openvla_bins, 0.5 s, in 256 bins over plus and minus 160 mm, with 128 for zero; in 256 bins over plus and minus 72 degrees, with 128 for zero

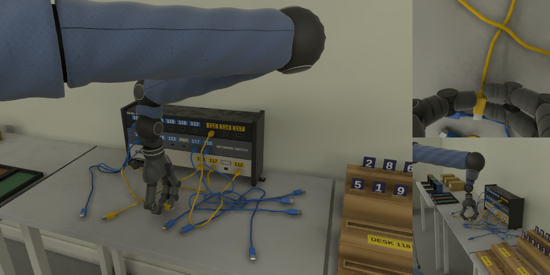R -127 212 1041, 11 92 39, 40 -40 82, 6, tips 0 -17 158, 15 11 159, -15 13 161. Base. Camera 624, -4 -92 -39

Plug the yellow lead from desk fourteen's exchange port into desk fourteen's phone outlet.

133 113 127 128 124 126 0 128 128 128 128 128 128 128 128 128 128 128 128
